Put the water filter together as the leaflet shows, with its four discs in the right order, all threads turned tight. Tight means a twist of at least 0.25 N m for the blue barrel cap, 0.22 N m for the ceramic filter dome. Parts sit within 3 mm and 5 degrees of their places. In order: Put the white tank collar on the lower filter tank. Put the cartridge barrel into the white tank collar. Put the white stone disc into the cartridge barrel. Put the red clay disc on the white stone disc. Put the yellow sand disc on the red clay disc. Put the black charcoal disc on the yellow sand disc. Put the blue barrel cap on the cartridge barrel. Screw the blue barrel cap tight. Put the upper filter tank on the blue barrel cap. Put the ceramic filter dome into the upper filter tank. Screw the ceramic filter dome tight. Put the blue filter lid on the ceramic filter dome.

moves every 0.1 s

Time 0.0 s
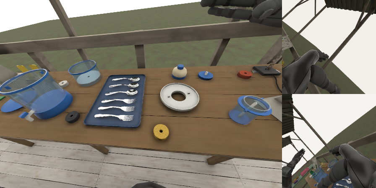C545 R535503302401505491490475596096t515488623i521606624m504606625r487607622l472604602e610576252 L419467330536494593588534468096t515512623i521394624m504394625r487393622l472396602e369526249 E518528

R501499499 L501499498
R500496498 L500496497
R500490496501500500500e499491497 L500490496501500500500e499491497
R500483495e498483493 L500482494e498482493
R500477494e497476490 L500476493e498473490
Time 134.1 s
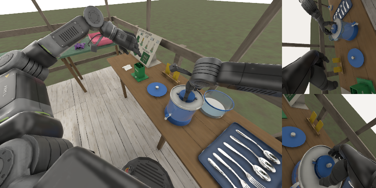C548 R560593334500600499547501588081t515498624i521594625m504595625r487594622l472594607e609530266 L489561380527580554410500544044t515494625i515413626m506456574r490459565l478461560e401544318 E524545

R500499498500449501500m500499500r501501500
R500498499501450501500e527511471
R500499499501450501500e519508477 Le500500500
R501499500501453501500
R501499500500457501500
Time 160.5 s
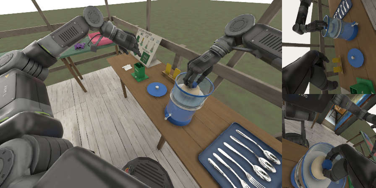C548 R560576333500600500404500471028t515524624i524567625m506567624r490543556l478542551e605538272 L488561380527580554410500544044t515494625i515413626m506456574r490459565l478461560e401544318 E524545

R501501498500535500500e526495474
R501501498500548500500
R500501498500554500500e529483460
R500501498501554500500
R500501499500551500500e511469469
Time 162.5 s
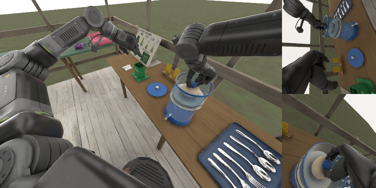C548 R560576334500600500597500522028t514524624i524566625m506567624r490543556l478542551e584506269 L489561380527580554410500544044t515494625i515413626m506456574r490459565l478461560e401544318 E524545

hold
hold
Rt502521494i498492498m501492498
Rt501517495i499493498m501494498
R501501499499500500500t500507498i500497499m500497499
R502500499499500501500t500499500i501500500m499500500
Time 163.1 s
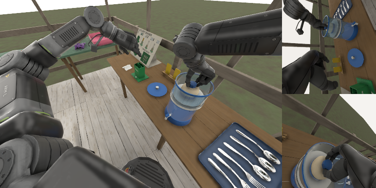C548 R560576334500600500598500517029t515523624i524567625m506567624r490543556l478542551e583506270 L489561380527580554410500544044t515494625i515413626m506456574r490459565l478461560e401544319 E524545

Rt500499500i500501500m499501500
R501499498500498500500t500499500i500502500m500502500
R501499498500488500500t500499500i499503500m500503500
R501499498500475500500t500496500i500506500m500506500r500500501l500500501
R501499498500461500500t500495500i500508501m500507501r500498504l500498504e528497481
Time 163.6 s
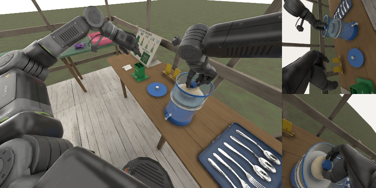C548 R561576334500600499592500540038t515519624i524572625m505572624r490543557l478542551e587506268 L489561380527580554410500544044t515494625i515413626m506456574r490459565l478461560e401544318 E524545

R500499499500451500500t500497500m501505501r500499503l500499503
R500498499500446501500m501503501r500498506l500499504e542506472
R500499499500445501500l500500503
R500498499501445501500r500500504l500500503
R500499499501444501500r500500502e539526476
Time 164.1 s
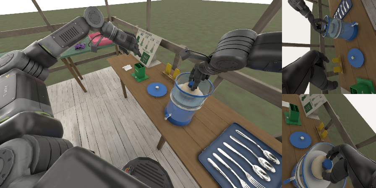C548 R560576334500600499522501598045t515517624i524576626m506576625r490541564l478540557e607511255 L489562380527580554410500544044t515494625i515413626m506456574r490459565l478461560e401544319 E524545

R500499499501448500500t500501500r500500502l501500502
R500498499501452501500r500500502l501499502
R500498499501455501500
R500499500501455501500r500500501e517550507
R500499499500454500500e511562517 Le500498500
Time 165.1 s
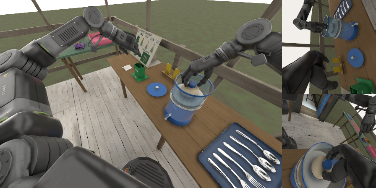C548 R560576334500600500400500504044t515517624i524576626m506576625r490540566l479539559e613546265 L488561380527580554410500544044t515494625i515413626m506456574r490459565l478461560e400543318 E524545

R500499498500462500500
R500499498500478500500e483493515
R501499498
R502499498500499499500
hold
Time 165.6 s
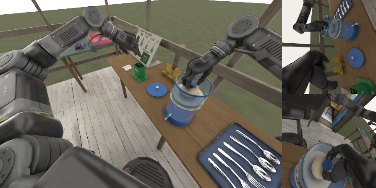C548 R560576333500600500403500477044t515517624i524576626m506576625r490540566l479539559e606545272 L488561380527580554410500544044t515494625i515413626m506456574r490459565l478461560e401544318 E524545

R500499499
hold
hold
R500499499
R500499499
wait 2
Rt500506500i499493500m500494500
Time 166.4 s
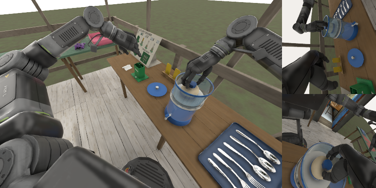C548 R559576334500600500403500478043t515518624i524576626m506576625r490540566l479539559e606545272 L488561380527580554410500544044t515494625i515413626m506456574r490459565l478461560e401544318 E524545

Rt500511500i499488500m500489500
Rt500512500i500487500m500488500
Rt500502500i500493500m500492500
Rt500499499i500499499m500493499
Rt501508498i499495498m500496498
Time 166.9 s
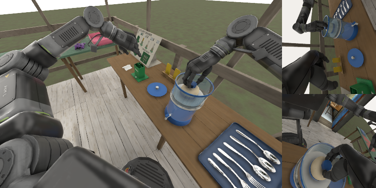C548 R559576334500600500403500477031t515520625i524566626m506566626r490540566l479539559e606545272 L488561380527580554410500544044t515494625i515413626m506456574r490459565l478461560e401544318 E524545

Rt502518496i499491497m500494497r500500498l500500499
Rt502526494i499488497m500491496r500500497l501500497
R501500499t502527493i498487497m500489496
R501502499t502525493i498486496r500500497l501501498
R500502499500507500500m499489496r500500497l500500498
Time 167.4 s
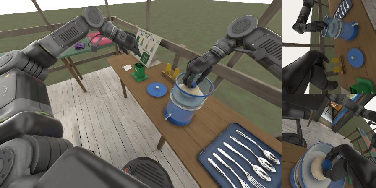C548 R559576334500600500402500478027t515523625i525566626m507566625r490540562l479540556e606545272 L488561380527580554410500544044t515494625i515413626m506456574r490459565l478461560e401544318 E524545

R500502499500519500500l500500498
R501503499500534499500r500500497l500500498
R501503499500546499500e529495469
R501503499500553500500t504525493r500501497l500501498
R501503499500554500500
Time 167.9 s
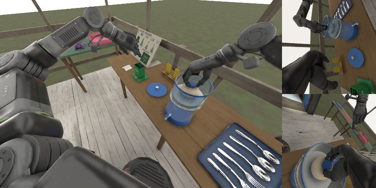C548 R559576334500600500411501545027t513523625i525565626m506566625r490541558l479541553e617543261 L488562381527580554410500544044t515494625i515413626m506456574r490459565l478461560e401544319 E524545

R501503499500552500500e516476472
R501503499500550500500t505525493r499501498l500501498
R501503499500548500500
R501503498500547500500e493470496
R501503498500547500500r500502499
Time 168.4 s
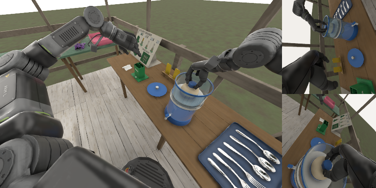C548 R560576335500600500475500597027t514523625i525565626m506566625r490542556l478542551e620530252 L488561381527580554410500544044t515494625i515413626m506456574r490459565l478461560e401544319 E524545

R501503498500549500500
R501503498499553500500
R500503498499555499500e466476527
R500503498499557499500
R500503498499556499500e456481531
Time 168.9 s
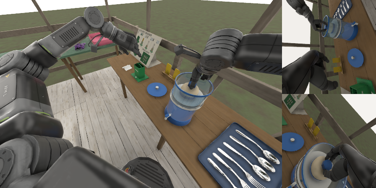C548 R560576334499600500563500578027t513523625i525565626m506566625r490543555l478542551e607518262 L488562381527580554410500544044t515494625i515413626m506456574r490459565l478461560e401544319 E524545

R501503498499557500500e454485530
R501503498500551500500t507525493m500490497
R500503498500543500500
R500503498499528500500
R500503499499514500500
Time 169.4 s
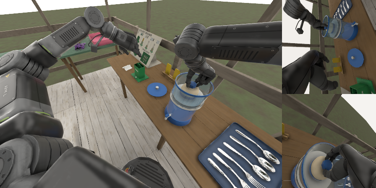C548 R560576334500600500598500519027t514523625i525565626m506566625r490543555l478542551e590515273 L489562381527580554410500544044t515494625i515413626m506456574r490459565l478461560e401544319 E524545

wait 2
R500502499t504518496i498490498m500493498
R500501499t501505499i499497499m500498499
Rt500499500i500501500m500501500
R500501499500498500500t500499500i500501500m500501500
R500500499500487500500t500499500i500502500m500502500e506496494
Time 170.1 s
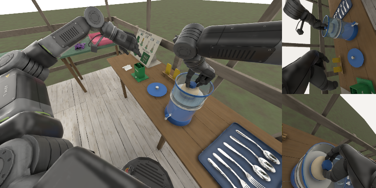C548 R560576334500600500598500518031t513521625i525566626m506567625r490543555l478542551e589515273 L489562381527580554410500544044t515494625i515413626m506456574r490459565l478461560e401544319 E524545

R500500499500473501500t501498500i500503500m500503500
R500500499500459501500t501495500i500508500m500507500r500499502l500499501
R500500499500450501500t501494499i499511499m500510500r500498504l500498504e537503474
R500499499500445500500t501497499i499508499m500510500r500497505l501498506
R500499498501444500500t501500500i499503500r500499506l500500504
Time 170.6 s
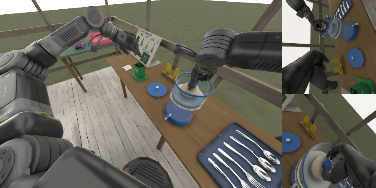C548 R560576334500600499555501584047t515516624i524578625m506579625r490541560l478540555e604515263 L489561380527580554410500544044t515494625i515413626m506456574r490459565l478461560e401544318 E524545

R499499498501445501500t500501500i500499500m500500501r500499503l500500502e538519471
R499499498500446501500t500501500m500497500r500500502l500500502
R500498499500449501500i500499500m500497500r500500502
R501498499501451501500r500500502
R500498500501453501500r500500502l501500502
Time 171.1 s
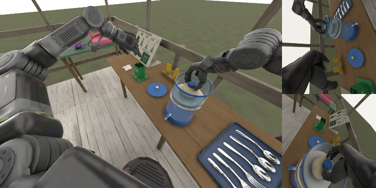C548 R559576334501600499468501595045t515517624i524576625m506577625r490540564l478540558e619527252 L488561380527580554410500544044t515494625i515413626m506456574r490459565l478461560e401544318 E524545

R500498499501454501500r500500502e509536505
R500499499500453501500e502541514
R501500498500451500500l500499501
R500500499500448500500
R500499498500446500500
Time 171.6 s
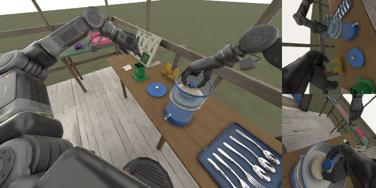C548 R559576334501600500412501547044t515517624i524576625m506576625r490540566l479539560e618543259 L488562380527580554410500544044t515494625i515413626m506456574r490459565l478461560e401544318 E524545

R500499498500446500500e471508535
R500499498501454500500
R500499498500464500500
R500499498500479500500
hold
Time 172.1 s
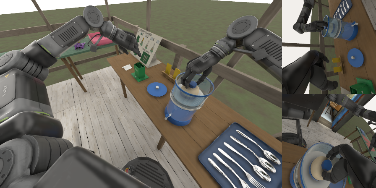C548 R559576333500600500403500477044t515517624i524576625m506576625r490540566l479539560e606546272 L488561380527580554410500544044t515494625i515413626m506456574r490459565l478461560e401544318 E524545

hold
hold
R501499499
Rt500503500i500497500m500497500
Rt500508500i500491500m500491500
Rt500511500i500488500m500488500
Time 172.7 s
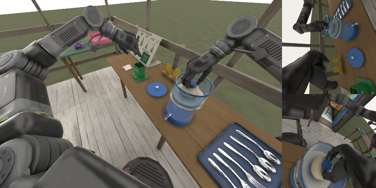C548 R559576334500600500403500477038t515520624i524573625m506573625r490540566l479539560e606546272 L488561380527580554410500544044t515494625i515413626m506456574r490459565l478461560e401544318 E524545

Rt500511500i500488500m500488500
Rt500503499i500500499m500499499l500500499
Rt501512497i499498498m500498498r500500497l501501498
Rt502520494i498494497m500495496l501500497
Rt502520495m500493497r500500497l501500497
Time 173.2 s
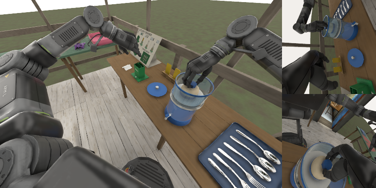C548 R559576334500600500403500477029t515523624i524568625m506568625r490540564l479539558e606546272 L488561380527580554410500544044t515494625i515413626m506456574r490459565l478461560e401544318 E524545

Rt502521494i499489497m500491497r500500497l501500497
R500500498t502520495r500500497
R500501498500503500500i499489498r500500497l500500498
R500501498500514500500r500500497l500500498
R500502499500528500500e520499481
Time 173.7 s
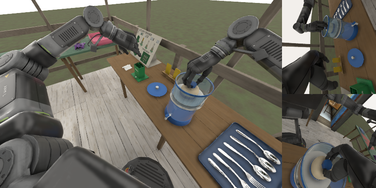C548 R559576334500600500402500481028t515524624i524566625m507567624r490540560l479539554e608546271 L488561380527580554410500544044t515494625i515413626m506456574r490459565l478461560e401544318 E524545

R501502499500542500500t503521494i498491498m499492498r500501498l500501498
R501502499500551499500
R501502499500554500500e526487466
R501502500500554500500r499501498l500501499
R501502499500552500500
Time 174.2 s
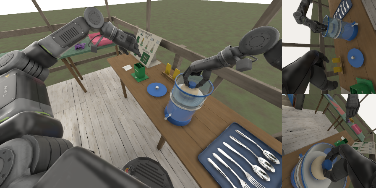C548 R559577334500600499422501562028t514524624i524566625m506566625r490541557l479540552e620541257 L488562381527580554410500544044t515494625i515413626m506456574r490459565l478461560e401544319 E524545

R501502499501551500500
R501502499500549500500r500502499l500501499
R501502499500549500500e490474503
R501502499500550500500
R501502499500553499500e476474519
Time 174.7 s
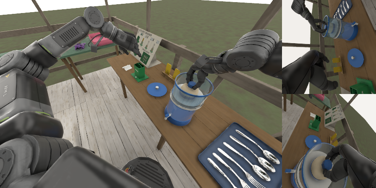C548 R560576334500600500487500599028t514524624i524566625m506566625r490543556l478542551e618529254 L488562381527580554410500544044t515494625i515413626m506456574r490459565l478461560e401544319 E524545

R501503499499555500500
R501503499499556500500e463480531
R501503499499557500500
R501503499499557499500t505522494i499491497m500493498
R501502499499552499500e460495529
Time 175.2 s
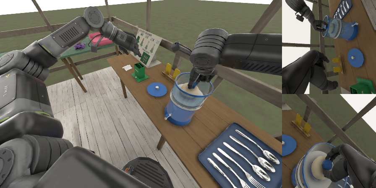C548 R560577334499600500574500567028t514524624i524566625m506566625r490543556l478542551e601520268 L488561381527580554410500544044t515494625i515413626m506456574r490459565l478461560e401544319 E524545

R501502498499544500500
R501502499500532500500e475496514
R501502499500517500500
R501502499
hold
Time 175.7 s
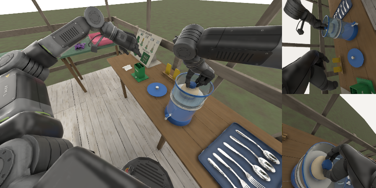C548 R560577334500600500598500518028t514524624i524566625m506566624r490543556l478542551e591518274 L489562381527580554410500544044t515494625i515413626m506456574r490459565l478461560e401544319 E524545

hold
R501501499t503512497i499495499m500496499
Rt500501500i500499500m500499500
R501500500t500499500i500501500m500501500
R501499500500498501500t500499500i500502500m500502500
R500499499500487501500t500499500i500503500m500503500
R500499499500474500500t500498500i500503500m500503500
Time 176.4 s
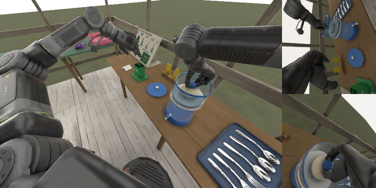C548 R560577334500600500598500520032t514521624i524568625m506568624r490543556l478542551e592518273 L489562380527580554410500544044t515494625i515413626m506456574r490459565l478461560e401544318 E524545

R501499499500460500500t501495500i500506500m500508501r500499502l500499501e527498480
R501499499500450500500t501496500i500506500m500509501r500498506l501498505
R501499498501445500500t501498500r500499504l500498504
R500499498501444501500m500502500r500497504l501498504e539514470
R500499499500444501500i500501500m500499500r500498504l501499504
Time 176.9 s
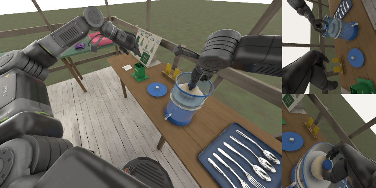C548 R560577334500600499547501588045t515517624i524575625m506578625r490541561l478539555e609521261 L489561380527580554410500544044t515494625i515413626m506456574r490459565l478461560e401544318 E524545

R499498499500445501500l501500504
R500499499501448501500
R500499499501450501500r500500502e518522486
R501499499501451501500l500500501
R500498499500453501500r500501501e506533505
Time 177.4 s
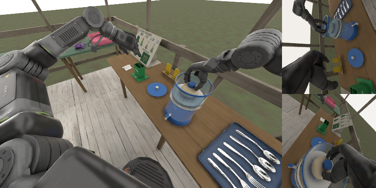C548 R559577334501600499459501591044t515517624i524576625m506576625r490539565l479539559e620532252 L488561380527580554410500544044t515494625i515413626m506456574r490459565l478461560e401544318 E524545

R500499499500453501500r500501501e500545516
R500500499500449500500
R501500499500446500500
R500499498500445500500
R499499498500448501500
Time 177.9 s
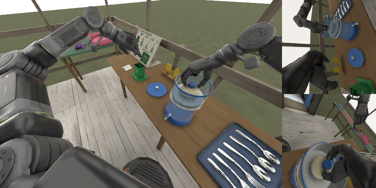C548 R559577334501600500403501526044t515517624i524576625m506576625r490540566l479539560e615547264 L488562380527580554410500544044t515494625i515413626m506456574r490459565l478461560e401544318 E524545

R500499498500454501500e470499530
R500499498500466500500
R501499498501483499500
hold
hold
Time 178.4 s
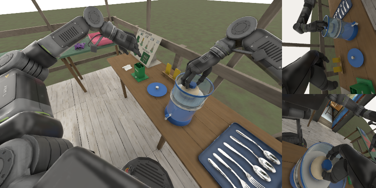C548 R559577334500600500403500477044t515517624i524576625m506576625r490540566l479539560e606547272 L488562380527580554410500544044t515494625i515413626m506456574r490459565l478461560e401544318 E524545

hold
hold
hold
Rt500505500i500496500m500496500
Rt500510500i500490500m500490500
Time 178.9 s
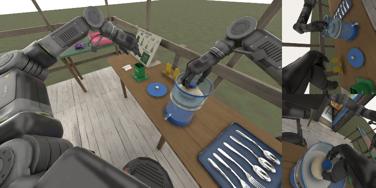C548 R559577334500600500403500478042t515518624i524575625m506575625r490540566l479539560e606547272 L488561380527580554410500544044t515494625i515413626m506456574r490459565l478461560e401544318 E524545

Rt500512500i500489500m501488500
Rt500508500i500489500m501497500
Rt501505499i499500500m500499499r500500499
Rt501514496i498497498m499497498r500500497l500500497
Rt502521493i498493497m499492496l501500497
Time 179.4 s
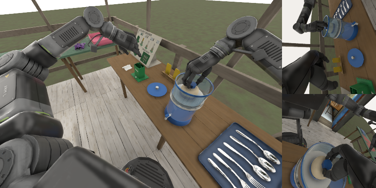C548 R559577334500600500403500478030t515524625i524568625m506569625r490540565l479539559e606547272 L488561380527580554410500544044t515494625i515413626m506456574r490459565l478461560e401544318 E524545

Rr500500497
Rt502521494i499489497m500490497r500500497l501501498
R499501499l500500498
R500501499500505500500r500500497l500500498
R500501499500516500500r500500497l500500498e512499489
